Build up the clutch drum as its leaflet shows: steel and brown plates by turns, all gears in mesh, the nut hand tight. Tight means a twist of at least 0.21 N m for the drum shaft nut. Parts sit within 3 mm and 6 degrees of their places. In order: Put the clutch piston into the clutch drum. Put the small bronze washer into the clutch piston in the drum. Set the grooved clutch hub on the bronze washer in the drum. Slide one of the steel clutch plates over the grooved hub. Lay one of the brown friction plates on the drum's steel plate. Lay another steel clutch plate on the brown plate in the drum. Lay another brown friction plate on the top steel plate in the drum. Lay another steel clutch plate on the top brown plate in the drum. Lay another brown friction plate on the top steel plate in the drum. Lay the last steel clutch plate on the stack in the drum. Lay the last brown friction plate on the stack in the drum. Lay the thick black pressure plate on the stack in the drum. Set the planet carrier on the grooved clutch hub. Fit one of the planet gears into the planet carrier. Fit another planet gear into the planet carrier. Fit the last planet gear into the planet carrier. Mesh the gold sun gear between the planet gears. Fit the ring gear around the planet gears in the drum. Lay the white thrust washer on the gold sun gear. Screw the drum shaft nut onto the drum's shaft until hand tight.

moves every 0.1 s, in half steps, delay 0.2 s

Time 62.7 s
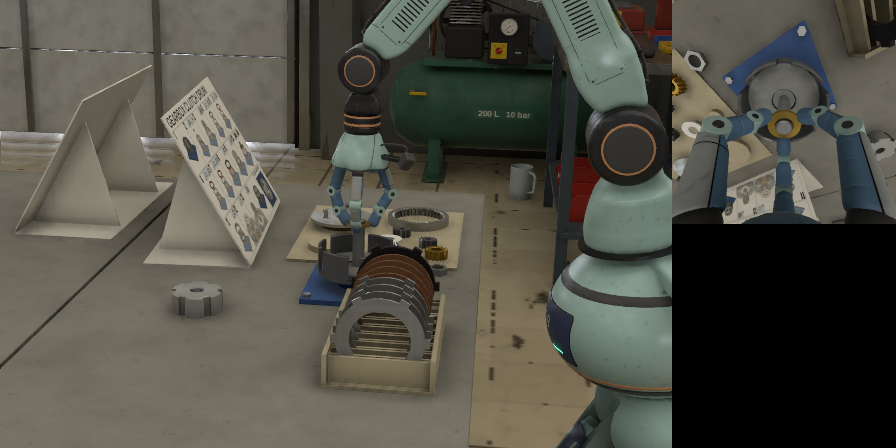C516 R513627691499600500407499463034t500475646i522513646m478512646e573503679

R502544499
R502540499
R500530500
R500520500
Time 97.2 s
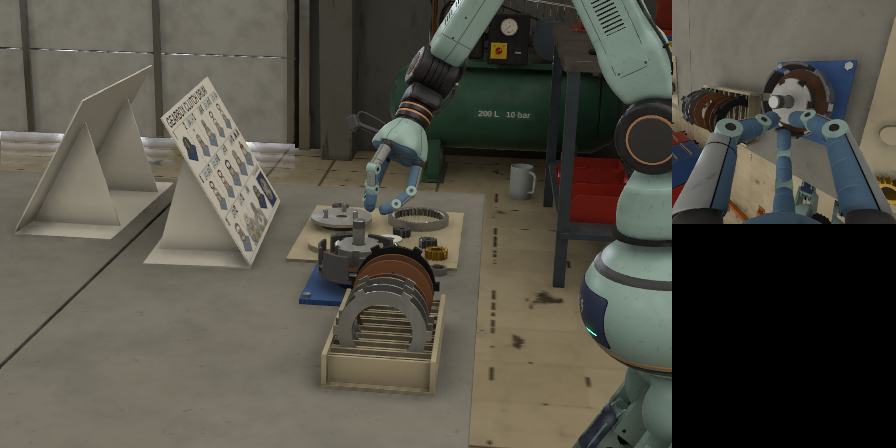C516 R519618698463579451546561564014t500485646i513507647m487508647e592503703

R493492369522480489500
R496494365522482489500
R496496365522482489500
R497496367522482489500
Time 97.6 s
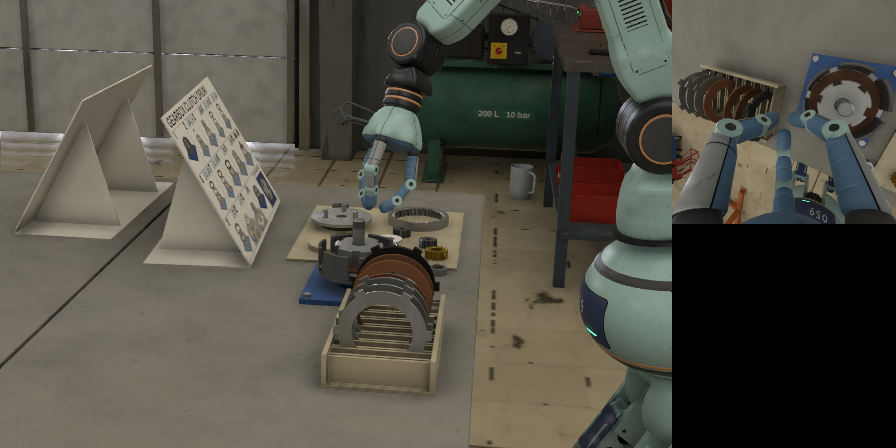C516 R518613672477590463539544581014t500485646i513507647m487508647e598500693

R496498365523482488500
R497498367523484488500
R497498367522484489500
R497500371520482490500
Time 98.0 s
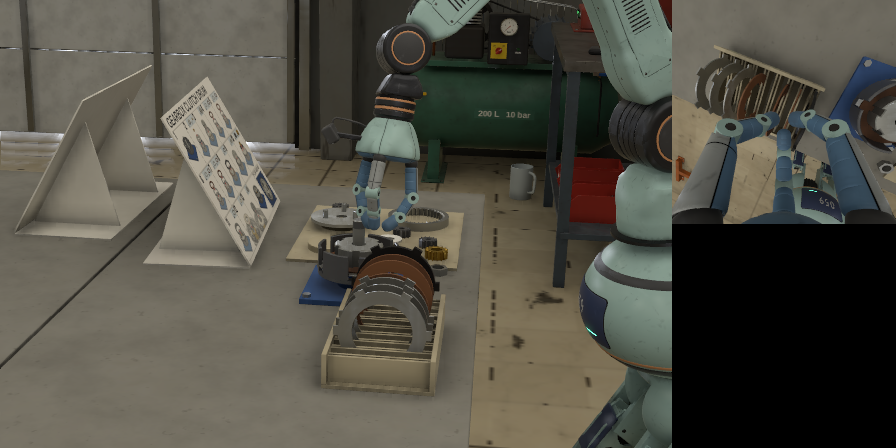C516 R519612643488597478530525592014t500485646i513507647m487508647e592503683

R497502383518484491500
R499510401515488493500
R499520421511490496500
R498524450505494497500
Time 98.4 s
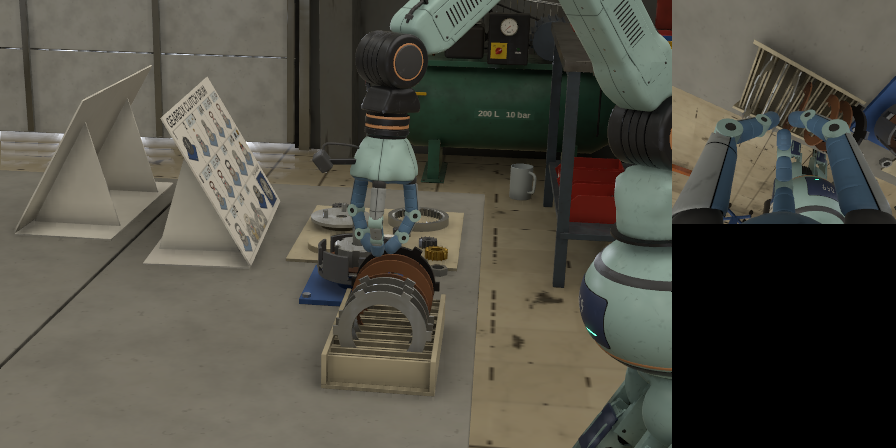C516 R518612616498600494519507598014t500485646i513507647m487508647e582512666

R500522472502498499500
R501514490
hold
hold
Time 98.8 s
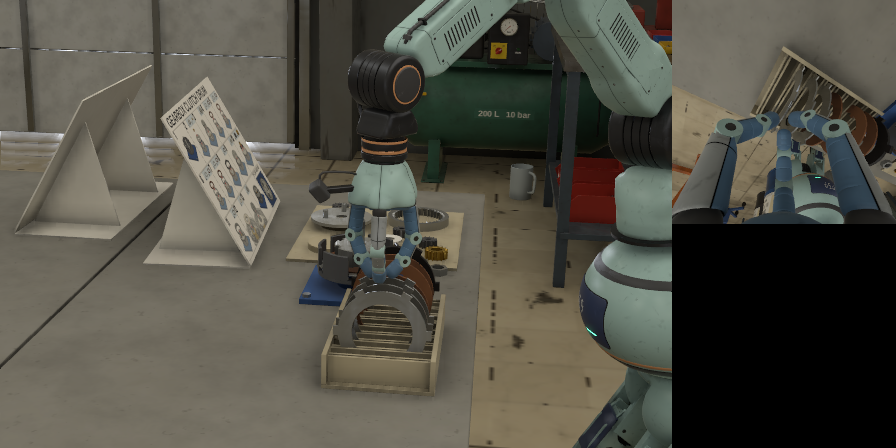C516 R518617604500600500514500599014t500485646i513507647m487508647e577519656

hold
hold
R504516502
R508532505
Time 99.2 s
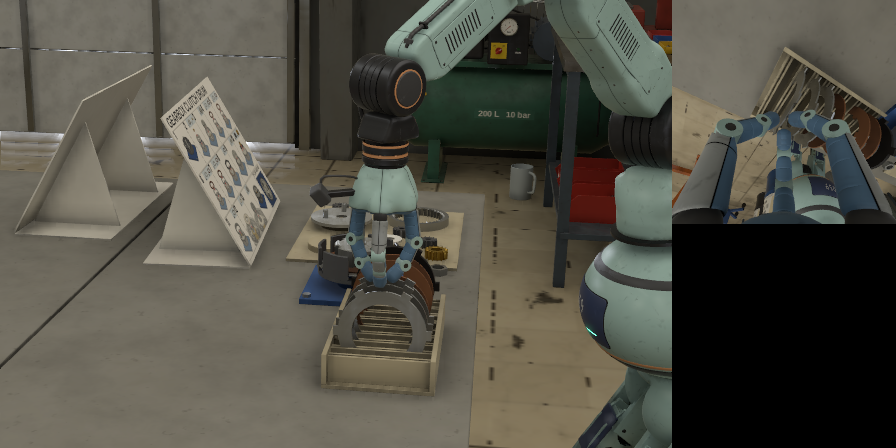C516 R519617603500600500514500599014t500485646i513507647m487508647e577519656

R505536504
R501530502
R500518500
hold
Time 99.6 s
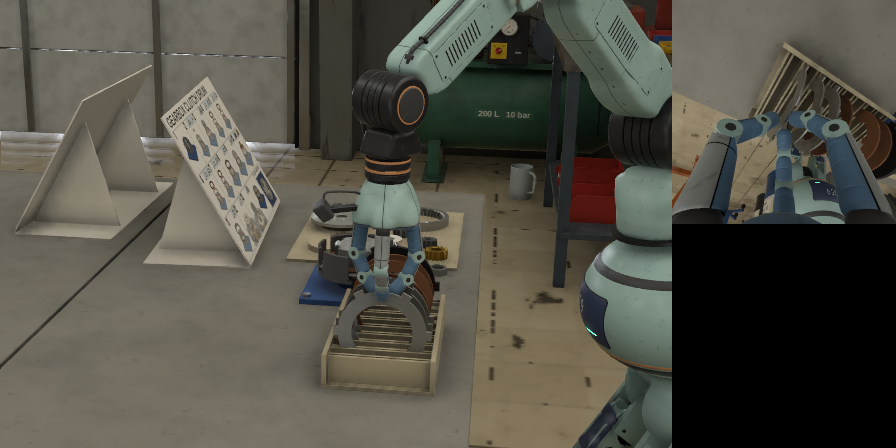C516 R520623604500600500514500599014t500485646i513507647m487508647e577520656

hold
hold
Rt500514496i499499500m501499500
hold
hold
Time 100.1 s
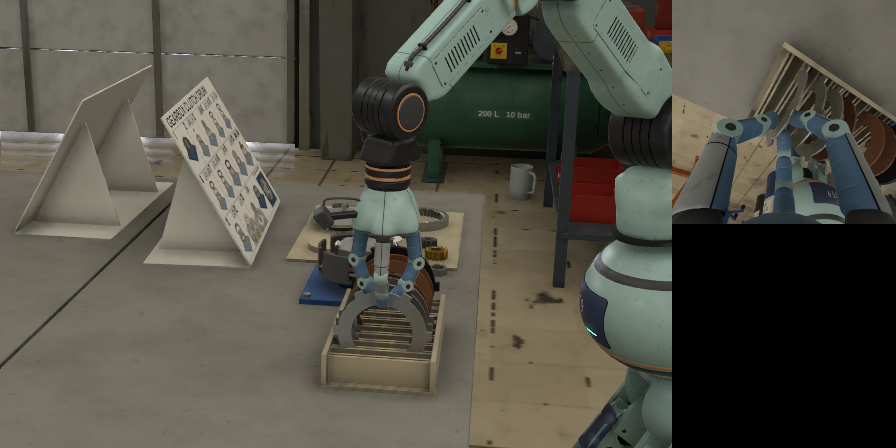C516 R520625604500600500514500599014t500486646i513507647m487508647e576521655

Rt500512495i499498499m502498500
Rt500516492i498496498m503496499
Rt500518490i498494497m504493498
Ri497490496m504490497
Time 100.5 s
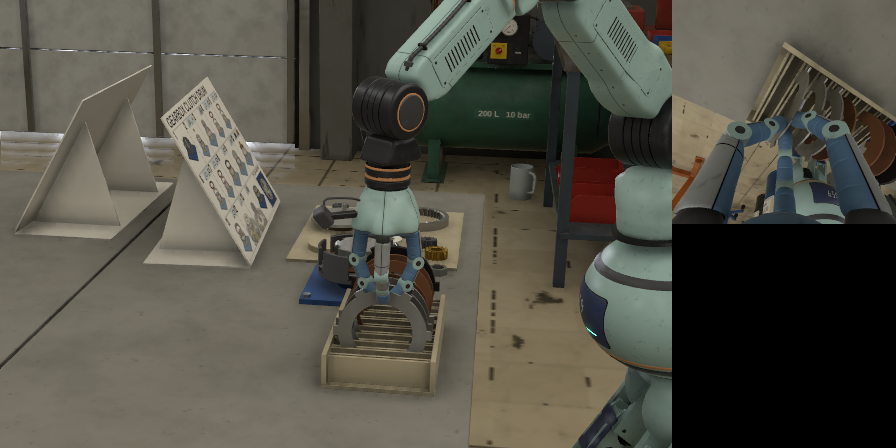C516 R520625604500600500514500599008t500495645i512510647m487510647e576521655

Ri497486495m505486495
Ri496483494m505483494
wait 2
R500480500
R500456500
R500422500
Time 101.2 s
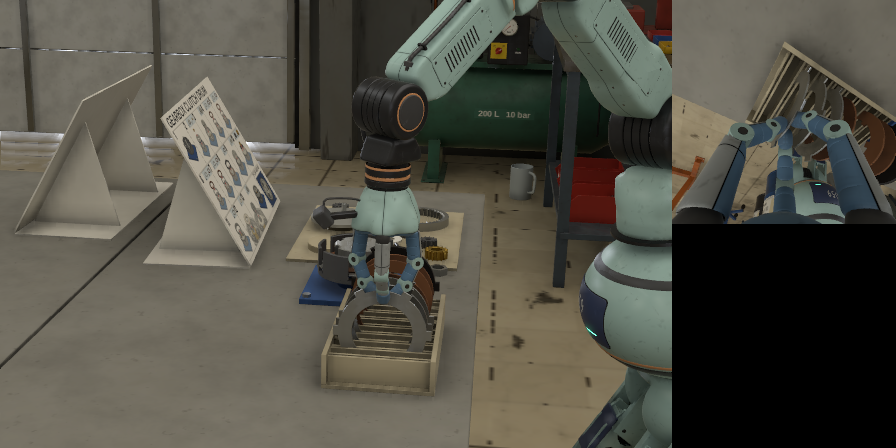C516 R520625604500600500514500599007t500496645i513509647m488509647e576521655

R498394501
R499378505498502501500
R500382519494504501500
R502418562481508507500
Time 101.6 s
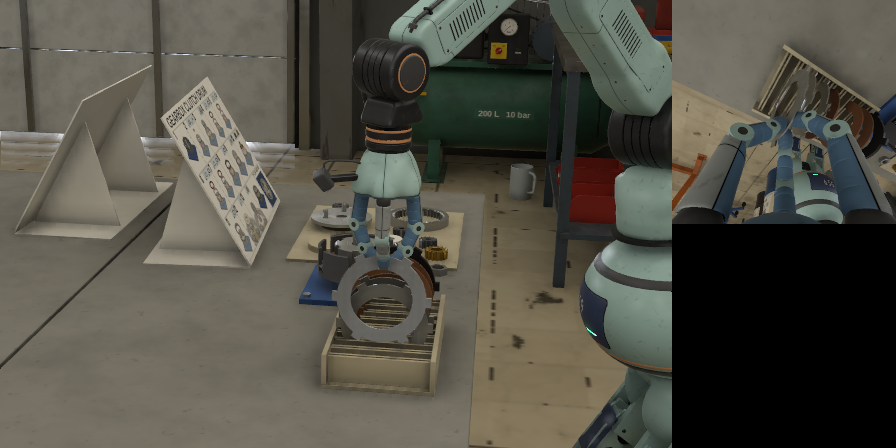C516 R519609604500600499514501599007t500496645i513509647m488509647e580516658

R505464605467512515500
R507492629457516519500
R507506631457516519500
R505516632457516519500
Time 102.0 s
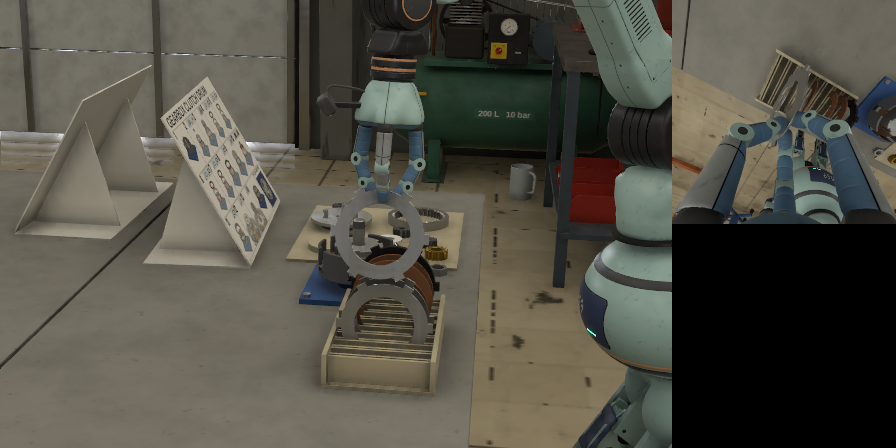C516 R519592616493599485520516597007t500496645i513509647m488509647e591505673

R506522630457516519500
R507528629457518519500
R507532629459518518500
R505536625460516519500
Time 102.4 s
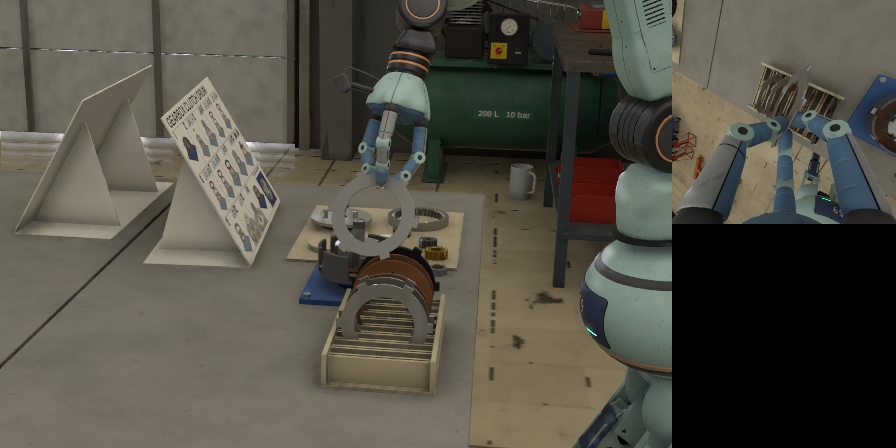C516 R520595644477586455526550583007t500496645i513509647m488509647e607497689

R503542622459516520500
R503548622459516520500
R502552620459516520500
R503556615460516519500
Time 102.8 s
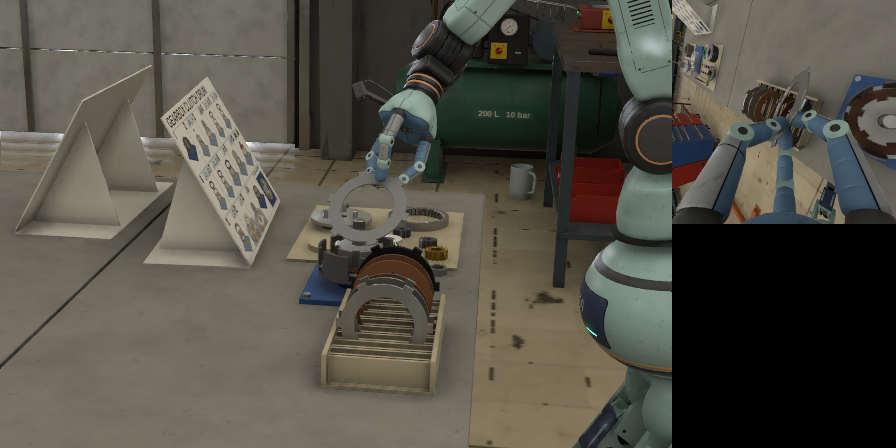C516 R521602670459564435527576558007t500496645i513509647m488509647e602498696

R504556600465514516500
R504556577473510514500
R503554552482508509500
R503544524490504503500
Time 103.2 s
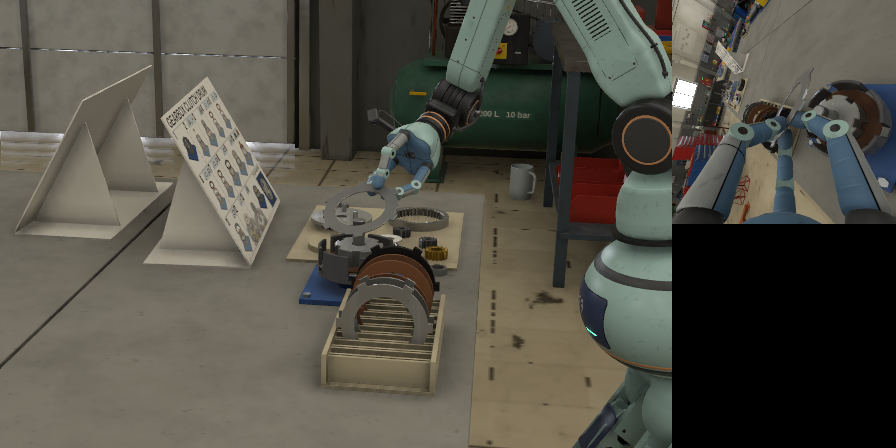C516 R520612695444537426521593531007t500496645i513509647m488509647e582511716

R501532506
R500518500498500501500
hold
hold
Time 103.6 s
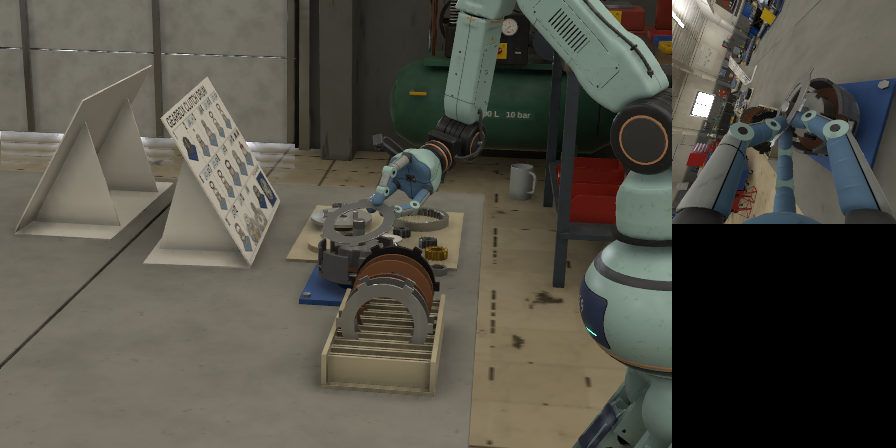C516 R520622702440528425518596522007t500496645i513509647m488509647e574522728

hold
R501508497497500502500
R499516498493498504500
R498522501491498505500
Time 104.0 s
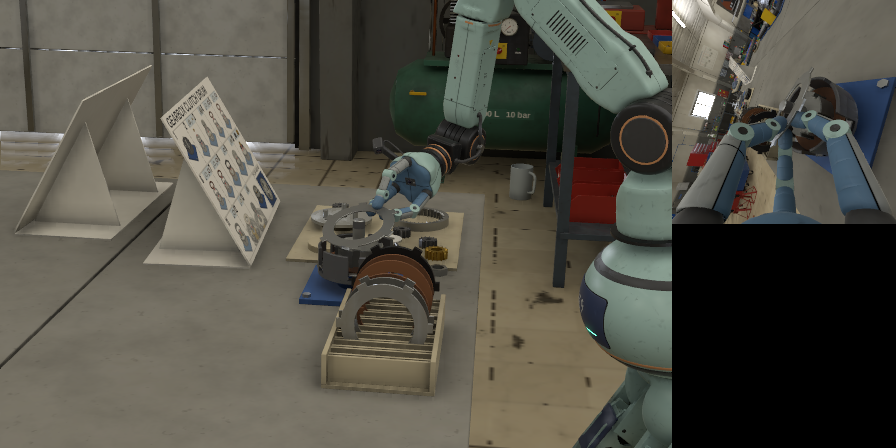C516 R520622702440528425518596521007t500496645i513509647m488509647e573523728

R500526500493498504500
R502524499
R502520499498500501500
R500510500
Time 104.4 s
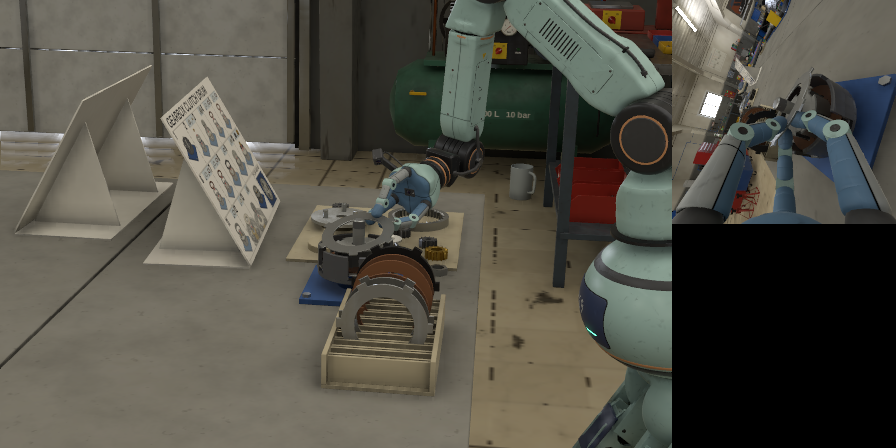C516 R520627702440522423515598517007t500496645i513509647m488509647e569529732

hold
hold
hold
Rt500509495i500499500m500499500
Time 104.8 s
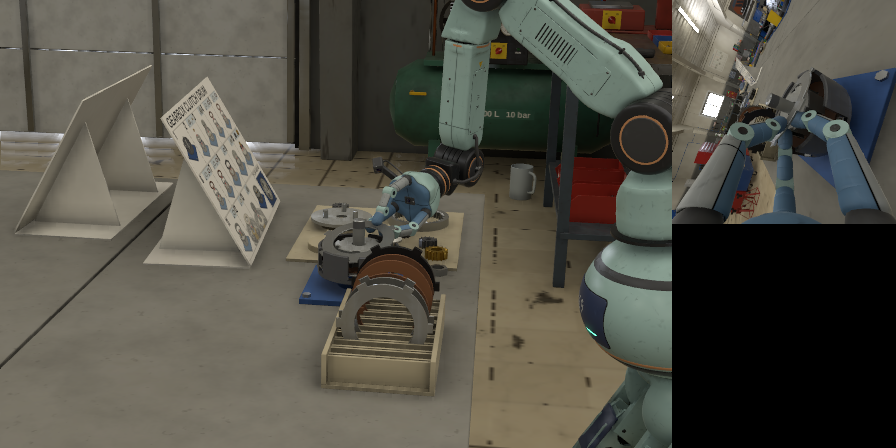C516 R520629702440521423514598516007t500496645i513509647m488509647e567532734

R501498502t500499500i499500500m501500500
R507496508t500498500i502501500m498501500
R512496516t500495500i504500499m496501499
R514496520502500499500
R512496516507500496500t500498500i503500500m498500500
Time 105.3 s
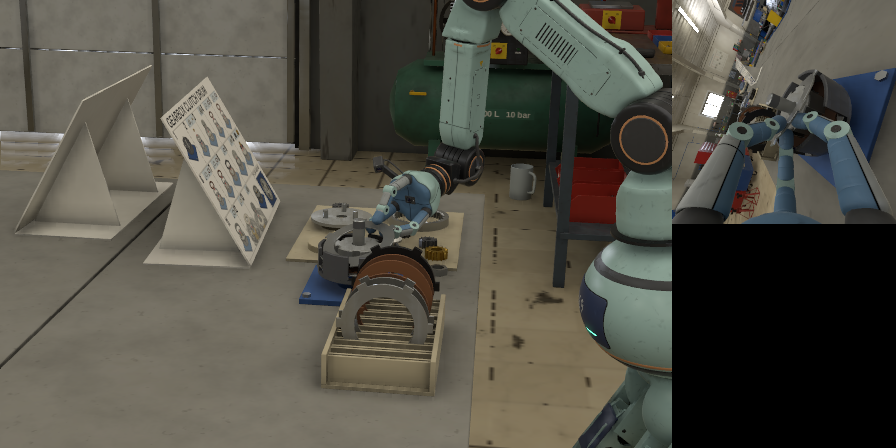C516 R521629702440521423514598516010t500494646i513511647m488511648e568531734

R504494507514498489500t500495500i500499500m501498500
R498492497524498481500t500495501i497497500
R493488492531500477500t500495501m502497500
R492488491534500475500
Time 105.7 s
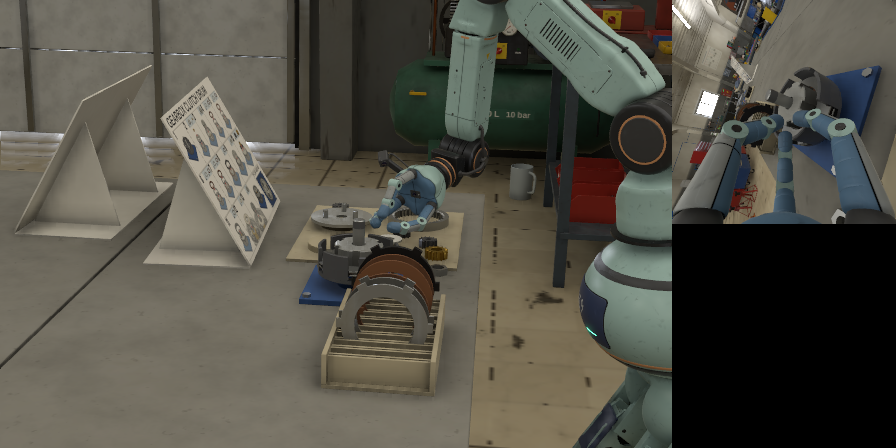C516 R523628706441527424518596521016t500490646i516511647m485511647e571528734

R488492488534500475500
R486498485532500476500t500499500
R487506487525500480500i500499500
R489514490521500485500
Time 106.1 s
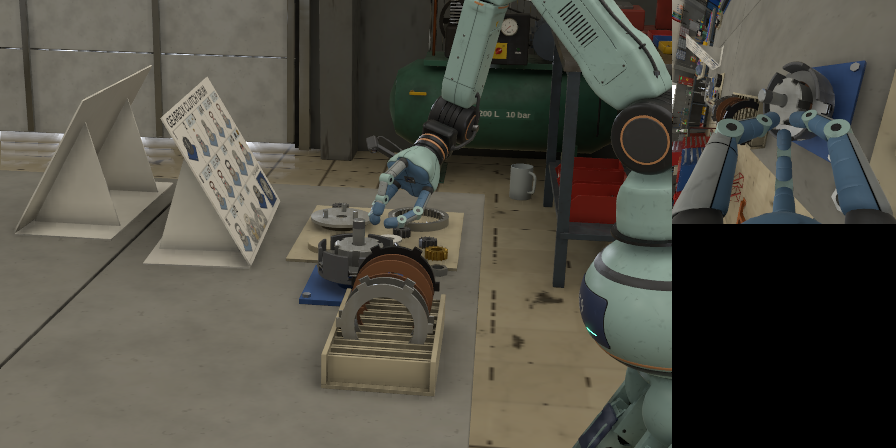C516 R521627703449554434534584543015t500486646i513508646m486508647e579514720

R494520494513500490500
R498518497509500495500
R499494498507500496500
R498464497510498494500
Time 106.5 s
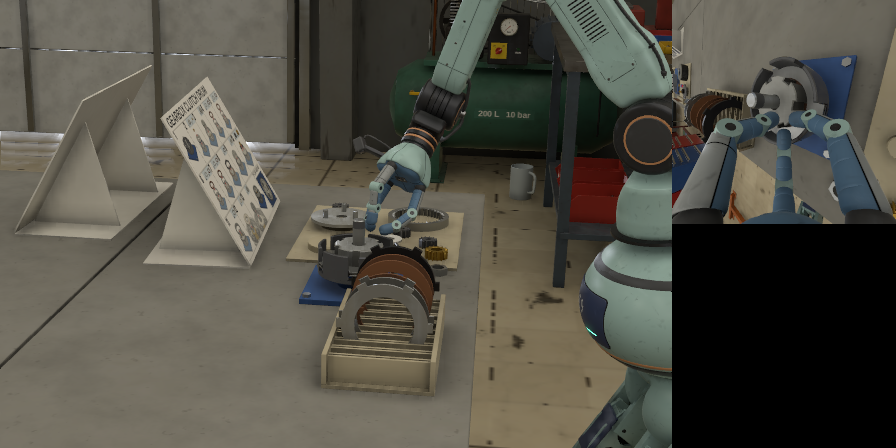C516 R520630701456569443543572555015t500485646i513507646m487508647e581511713

R494428490517490490500
R492408475527484486500
R495426438533478485500
R500458400537474485500
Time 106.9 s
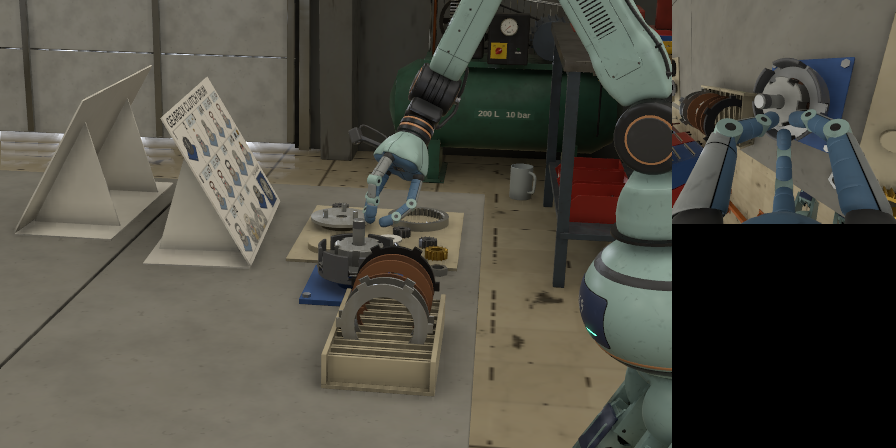C516 R519624700461576448544565562015t500485646i513507646m487508647e587506707

R501482378536474486500
R503492372533476485500
R506496370533476485500
R506498370533476485500
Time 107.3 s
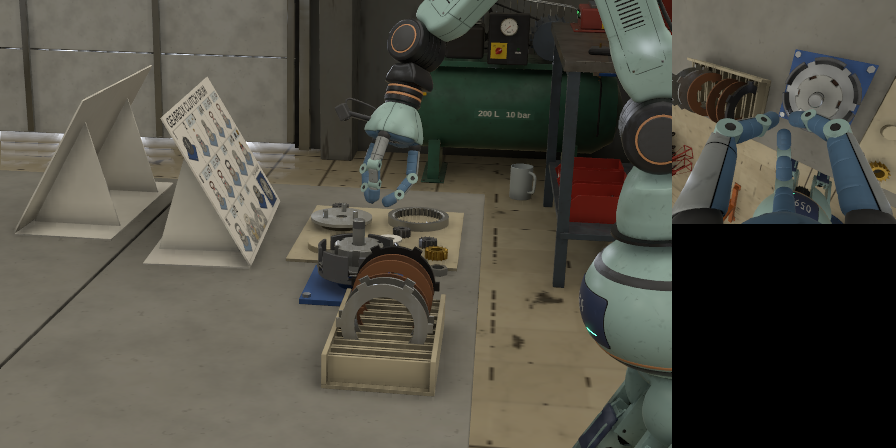C516 R520613682478591465537541583015t500485646i513507646m487508647e598499695

R505498376531478486500
R505502385529480487500
R506512405522484489500
R505520427514488492500
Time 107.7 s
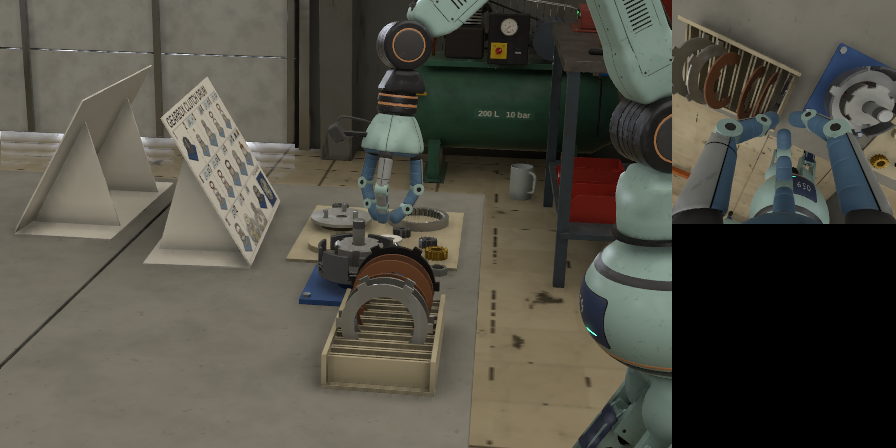C516 R522613655493599487524514596015t500485646i513507646m487508647e594502685

R504524456507494496500
R502524476503498498500
R501514490
hold
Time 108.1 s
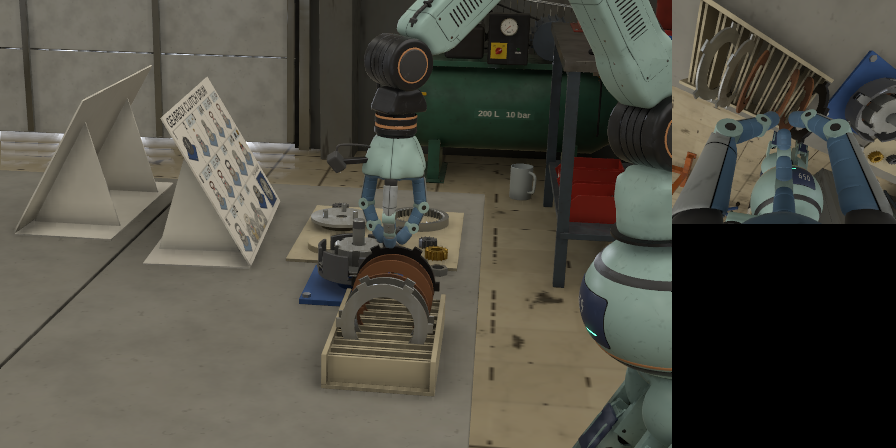C516 R524616639500600500515500599015t500485646i513507646m487508647e587506675

hold
hold
hold
R502516503498498501500
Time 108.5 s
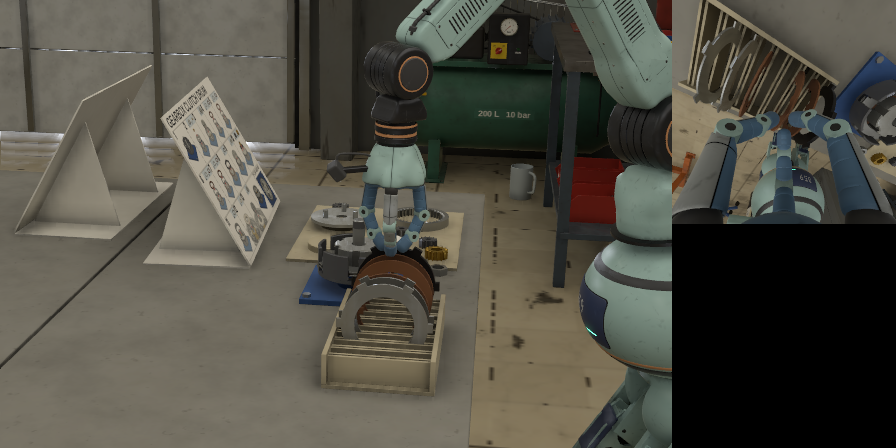C516 R524618638500600500515500599015t500485646i513507646m487508647e585507674

R506532506
R505536504
R501530502
R500518500
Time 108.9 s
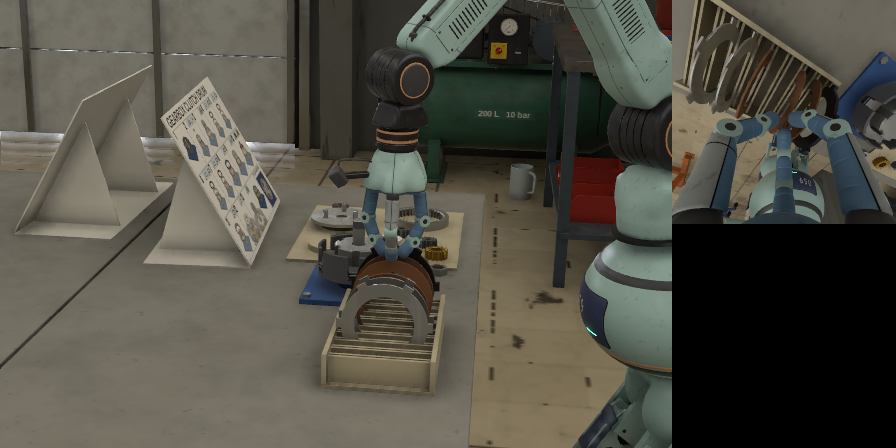C516 R524622638500600500514500599015t500485646i513507646m487508647e585508674

hold
hold
hold
Rt500511498i499499500m502499499
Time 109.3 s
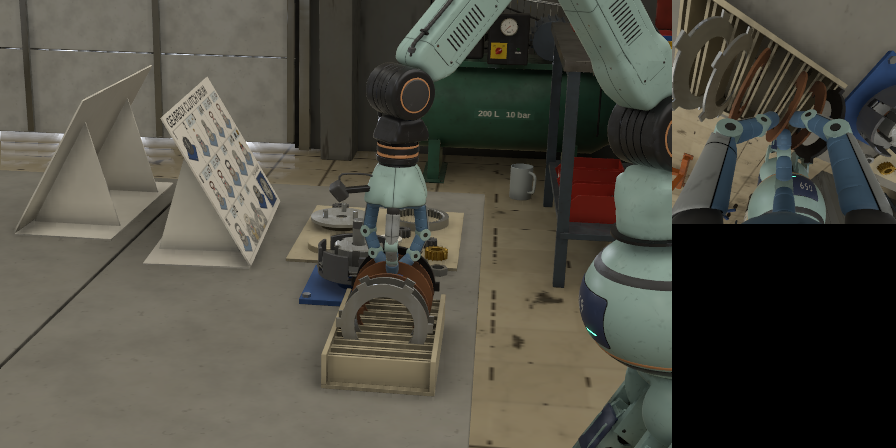C516 R524626639500600500514500599015t500485646i513507646m487508647e583509673

hold
Ri498499500
Rt500507498i497498500
Rt500509496i496496499m502497499
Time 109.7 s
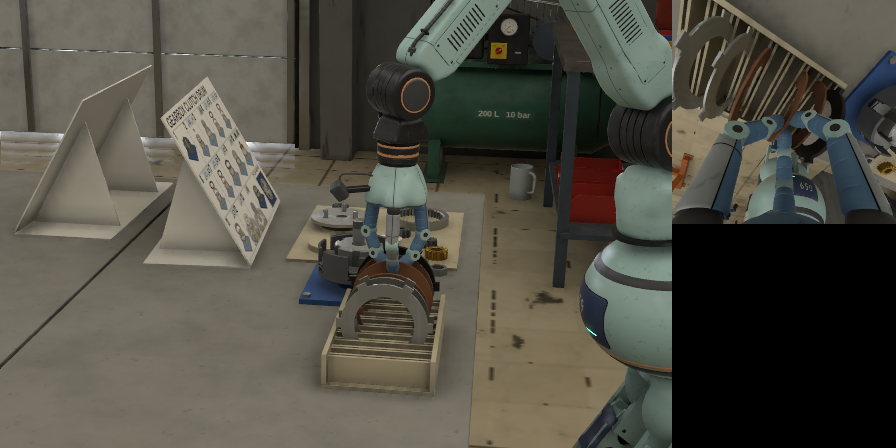C516 R524626639500600500514500599010t500492646i513508647m488508647e583509673

Rt500511495i496495499m502495499
Rt500512493i496493498m503493499
Rt500513493i496491497m503491498
Rt500512492i496489495m503489497
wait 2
R500480500
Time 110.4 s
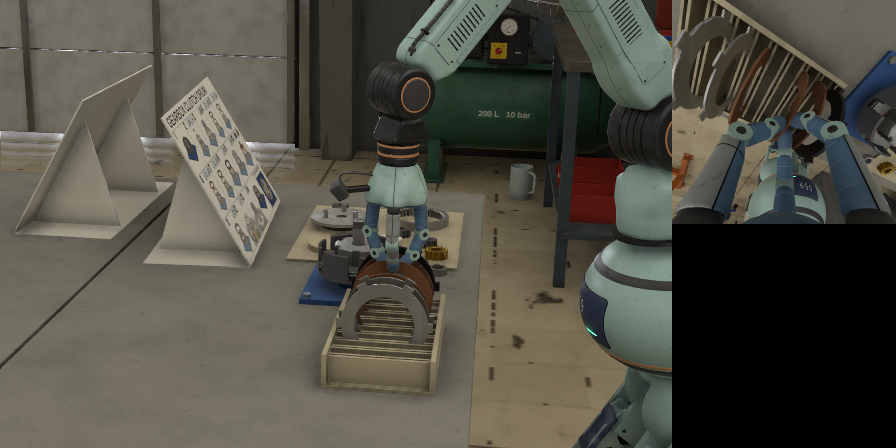C516 R524626639500600500514500599007t500494646i511508648m488508648e583509673

R500456500
R498422501
R499398503
R500382504
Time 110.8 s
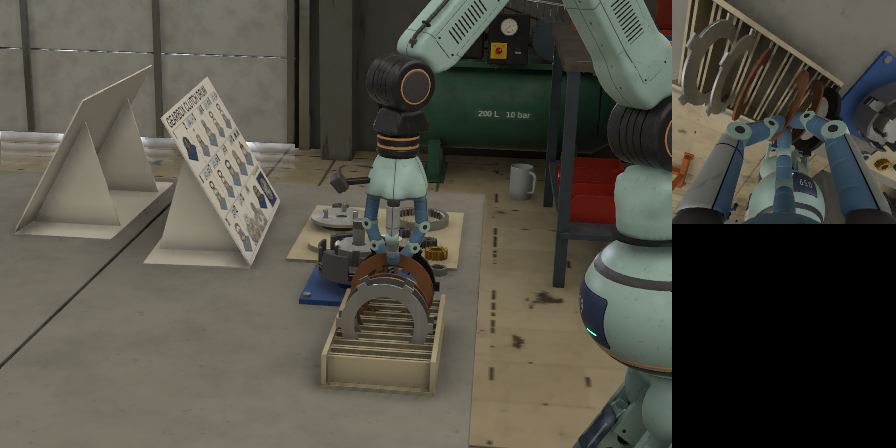C516 R524621639499600500514501599007t500494646i511508647m488507648e585508674

R502382511496502500500
R499416538481506507500
R496456568466512513500
R497488584458514516500
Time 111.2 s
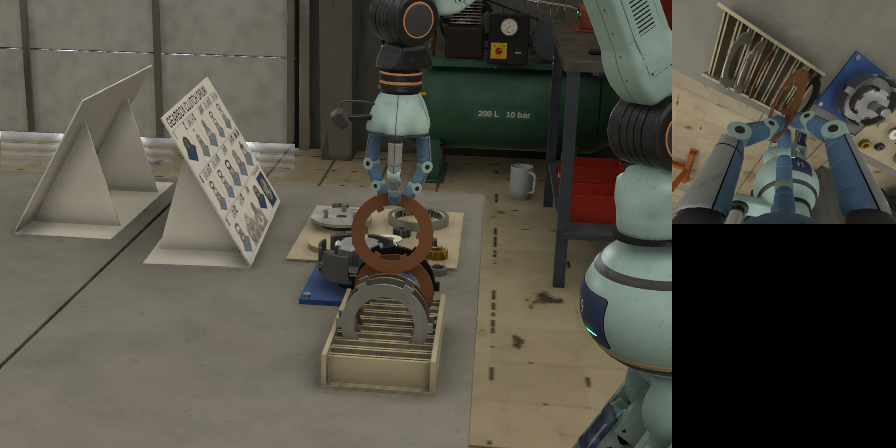C516 R524597640499600498515502599007t500494645i511508647m488507648e595502680

R498504585456516517500
R499516584457516519500
R499522584457516519500
R499526584457516519500
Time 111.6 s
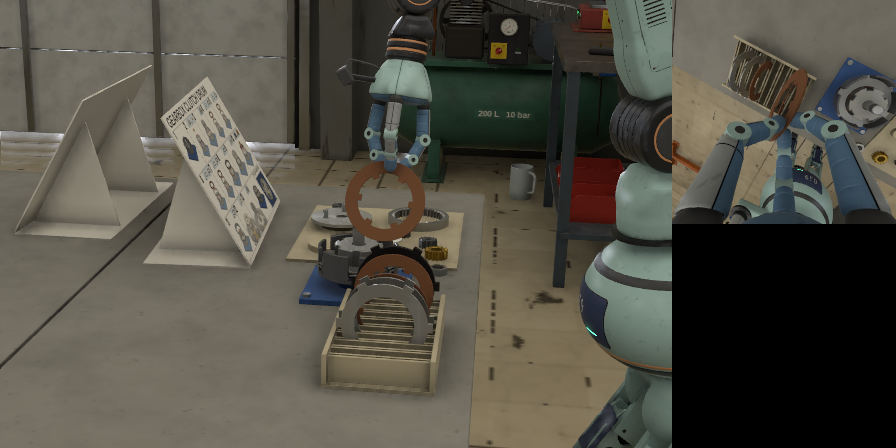C516 R523592655487594470522533592007t500494645i511508647m488507648e608496690

R497530584457516519500
R497536584457516519500
R497542581457516521500
R497550581457516521500
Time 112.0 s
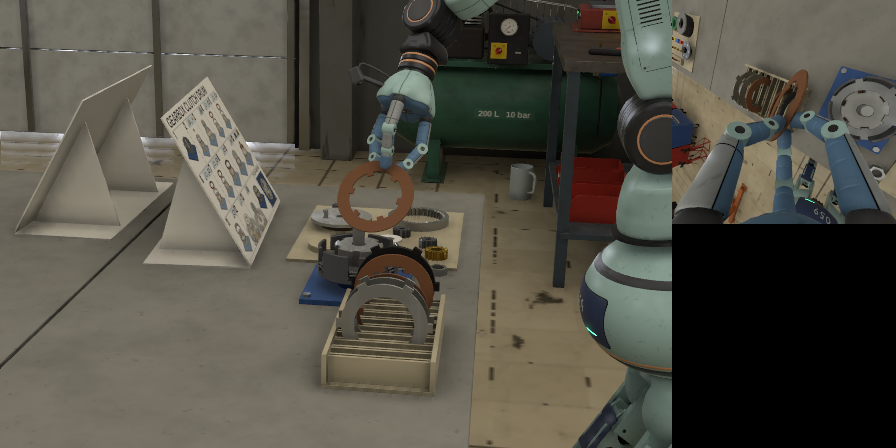C516 R522597672470577444526563573007t500494645i511508647m488507648e608496694

R496554579456516520500
R497556576457516519500
R497558569462514518500
R499560552471510513500
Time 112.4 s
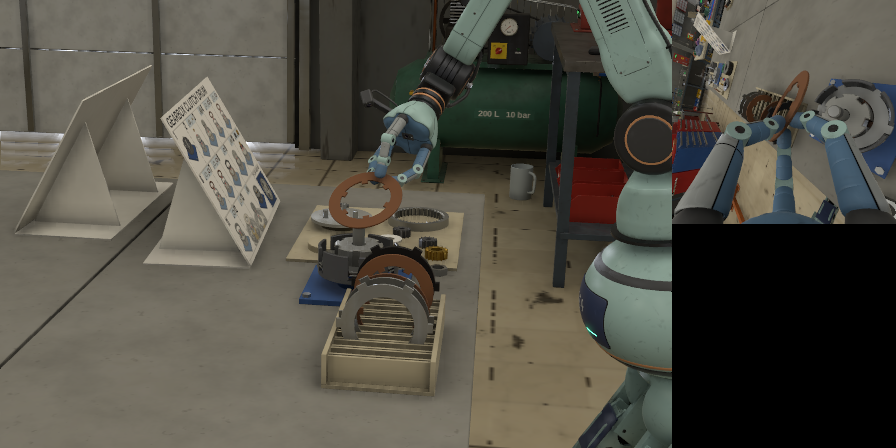C516 R521607689452550428523587544007t500494645i511508647m488507647e591504707

R500558535480508510500
R500546516489504504500
R500532504
R500516500
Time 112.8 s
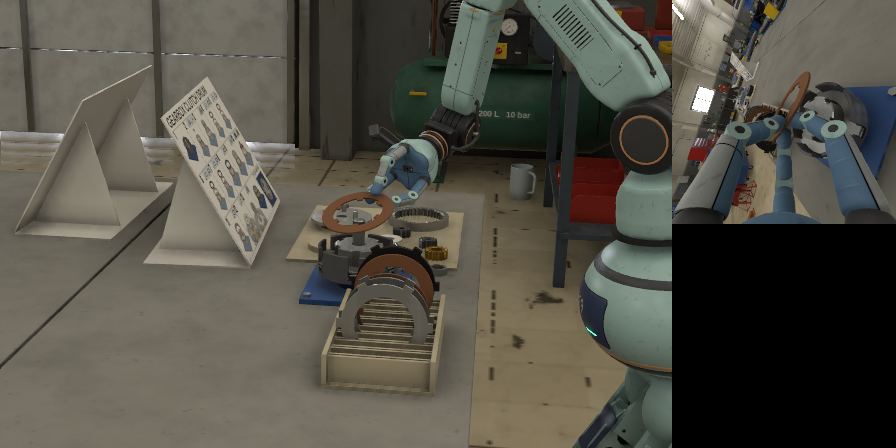C516 R520618701442527423516596522007t500494645i511508647m488507647e575520726

hold
hold
hold
R502510499498500504500
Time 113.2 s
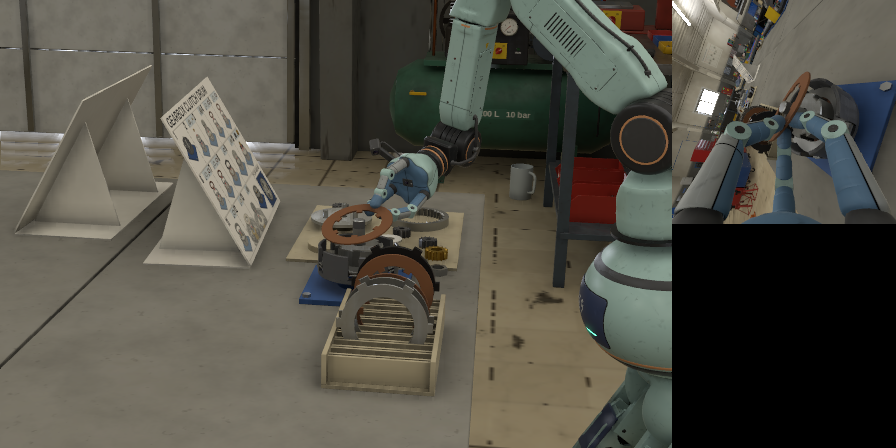C516 R520623702441526423516597520007t500494645i511508647m488507647e572524729

R503520498494498506500
R502526499496498505500
R500526500498498504500
R502522499
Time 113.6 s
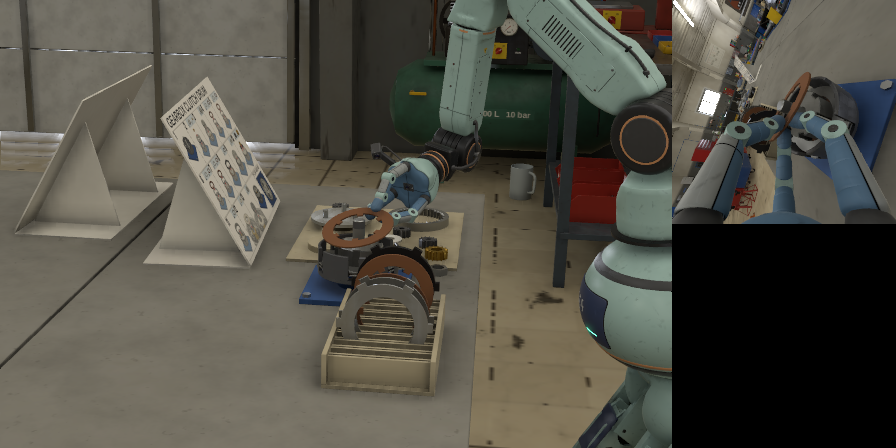C516 R520625702441523422514597518007t500494645i511508647m488507647e570527731

R502518499
R500510500
hold
hold
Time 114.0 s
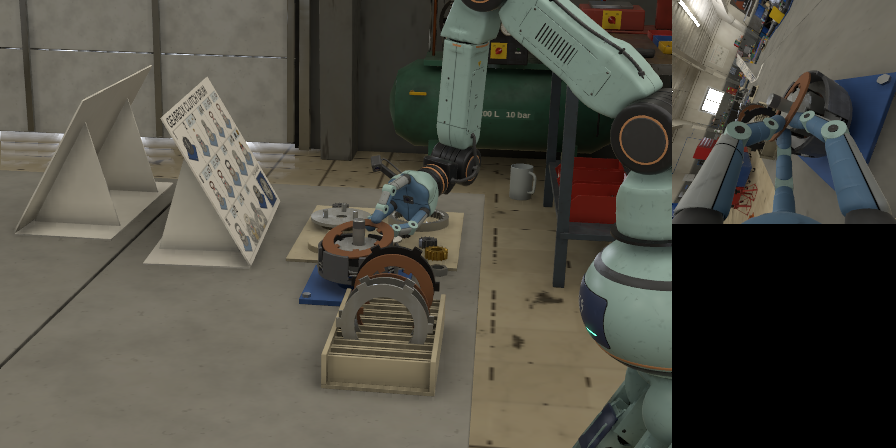C516 R520630702442521422512598517007t500494645i511508647m488507647e567532734

Rt500502499i500499500m500500499
R501498502t500501500i500499500m500500499
R507496508t500499500i501500500m499500500
R512496516t500498499i503501499m497500500
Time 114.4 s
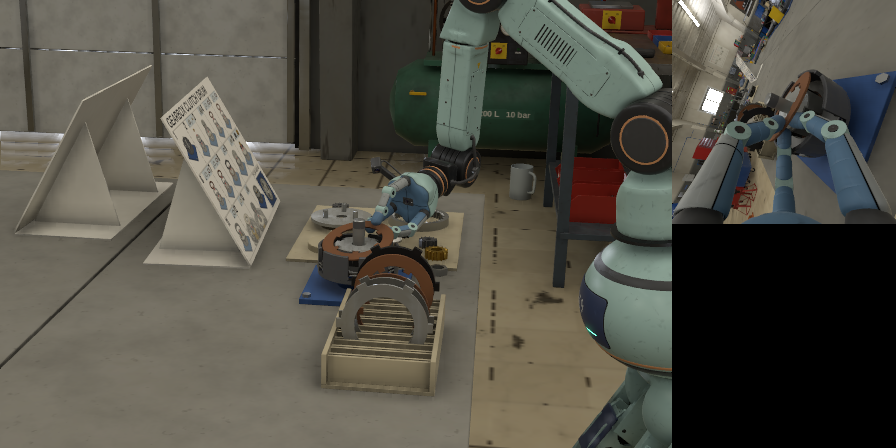C516 R520630702442521422512598518008t500493646i511508647m488508647e567533734

R514496520502500499500t500498499m497501500
R512494516504500495500
R504492507514500489500t500497500i499499500
R496490498524500481500t500496501m501499500
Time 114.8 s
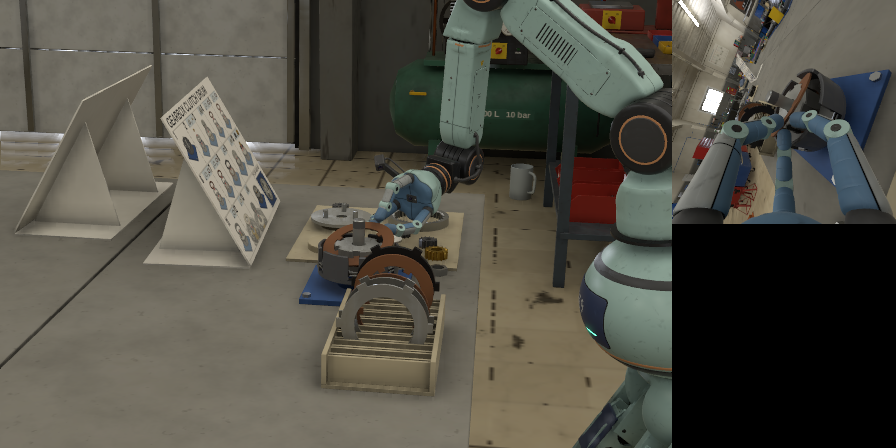C516 R522629705442522422512598518012t500491646i513509646m486509647e569532736

R494488494531500477500
R493488492535500472500t500497501m502498500
R490492487533500473500i500499500
R486496485532500476500
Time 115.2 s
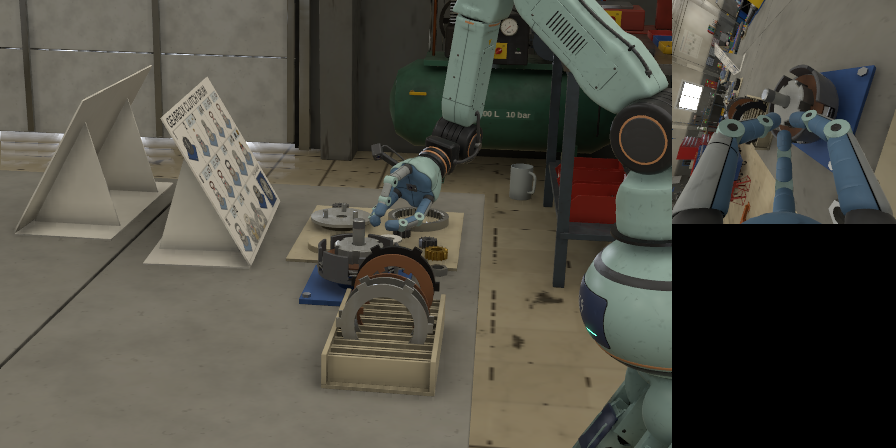C516 R522628705445540427524591533015t500487646i513508646m485509647e575521728

R487506487526500482500
R488514488520502486500
R494520494513500490500
R498518497509500495500
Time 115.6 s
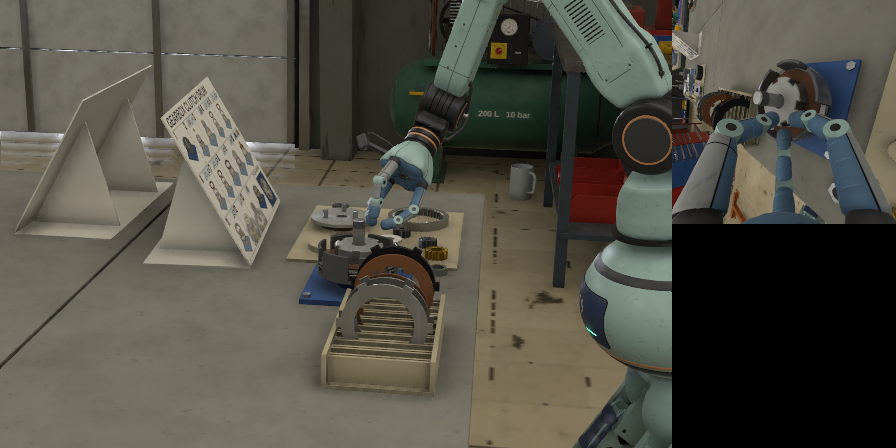C516 R520628702454564439538577552014t500485647i513507646m487507647e580512715

R499496498509500495500
R498464497510500494500
R496428489514494492500
R492408472520488490500
